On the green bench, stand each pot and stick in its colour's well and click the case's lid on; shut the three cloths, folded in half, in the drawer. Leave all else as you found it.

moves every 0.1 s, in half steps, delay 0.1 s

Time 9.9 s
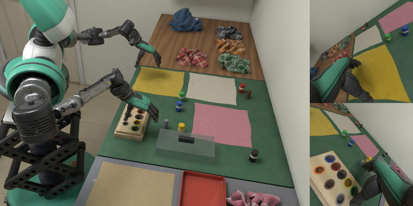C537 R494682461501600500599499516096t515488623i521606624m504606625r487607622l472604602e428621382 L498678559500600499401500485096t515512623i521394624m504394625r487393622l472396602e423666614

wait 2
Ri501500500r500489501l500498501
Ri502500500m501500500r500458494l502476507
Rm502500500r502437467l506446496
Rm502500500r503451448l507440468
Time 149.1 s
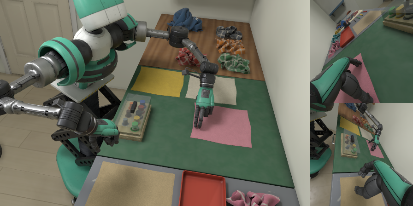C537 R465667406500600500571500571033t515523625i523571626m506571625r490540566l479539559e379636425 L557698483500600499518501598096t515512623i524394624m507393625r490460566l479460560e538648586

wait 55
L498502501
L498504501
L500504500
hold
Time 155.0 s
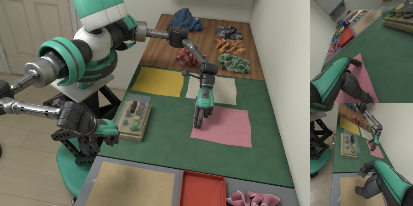C537 R465667406500600500571500571033t515523625i523571626m506571625r490540566l479539559e379636425 L557699483500600499518501598096t515512623i524394624m507393625r490460566l479460560e538649587

hold
hold
Lm499500500
hold
hold
hold
hold
hold
hold
Lm500501501
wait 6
Lm500500499
hold
hold
hold
hold
hold
Lm499501501
hold
hold
L500502500
L498504501
L496504501
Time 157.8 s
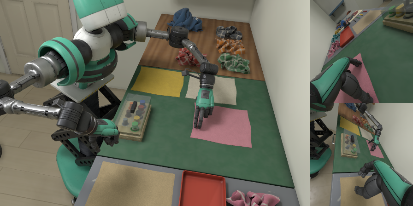C537 R465667406500600500571500571033t515523625i523571626m506571625r490540566l479539559e379636425 L557699483500600498518502598096t515513623i524394624m506394626r490460566l479460560e538649586

L489504502
L482504505
L473504506m502500500
L466504506
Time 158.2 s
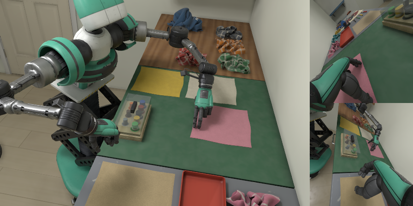C537 R465667406500600500571500571033t515523625i523571626m506571625r490540566l479539559e379636425 L554699483500600498518502598096t514513623i524394624m504394625r490460566l479460560e538649588

L462504508
L459504507m503501500
L459504507t502499500e500492512
L464504507e500490512
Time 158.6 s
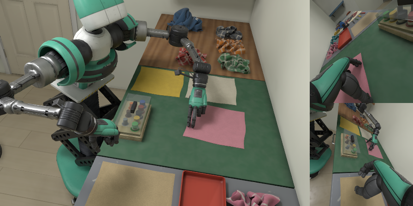C537 R465667406500600500571500571033t515523625i523571626m506571625r490540566l479539559e379637425 L547699484500600498518502598096t515513623i524394624m506393625r490460566l479460560e538648592

L468502506
L479502504t499501500
hold
hold
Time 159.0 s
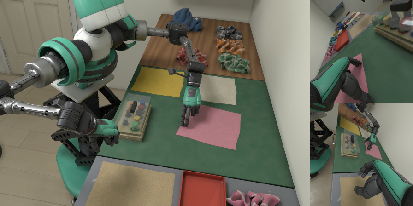C537 R465667406500600500571500571033t515523625i523571626m506571625r490540566l479539559e379637425 L542699485500600498518502598096t516512623i524394624m506393625r490460566l479460560e538647593

L497502502
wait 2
L498498501m502502501
L498494501
L502488499500504500500
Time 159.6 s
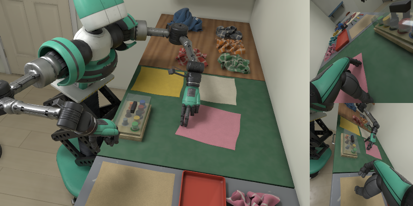C537 R465667406500600500571500571033t515523625i523571626m506571625r490540566l479539559e379637425 L542699485500600498518502598096t515513623i524394624m507393625r490460566l479460560e538647593

L508486497500508500500m500501500
L513490498498512501500m499499500
L519496500498516501500m498499500
L521500498498518501500
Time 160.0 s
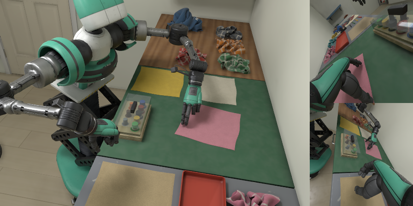C537 R465667406500600500571500571033t515523625i523571626m506571625r490540566l479539559e379637425 L544697485500600498524503597096t515513623i524394624m507394626r490460566l479460560e538647592

L518502498498518501500
L512504500
L506508501
L500510500
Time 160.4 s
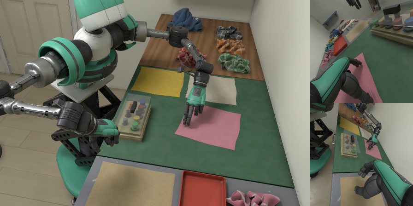C537 R465667406500600500571500571033t515523625i523571626m506571625r490540566l479539559e379637425 L547698485499600497533504594096t515513623i524394624m506394626r490460566l479460560e538650590

L500510500
L500508500
hold
L501506502
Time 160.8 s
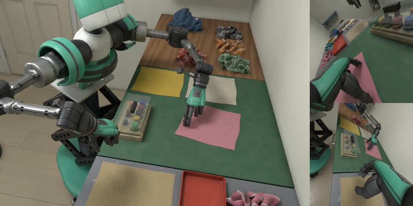C537 R465667406500600500571500571033t515523625i523571626m506571625r490540566l479539559e379637425 L547699485499600497533503594096t515513623i524394624m506394626r490460566l479460560e538650589

Lt501499501
L501506502
hold
hold
L499506503t501499501
